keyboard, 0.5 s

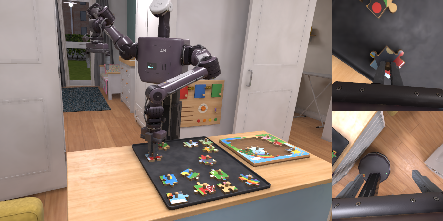R -360 163 1337, 0 100 0, -93 0 36, 110. L -37 516 1038, 0 100 -1, 85 0 -52, 11. Base. Camera 547, 1 28 96, 100 -5 0

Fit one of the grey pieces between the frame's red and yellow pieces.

L> d11 r35 w1 q4 x11
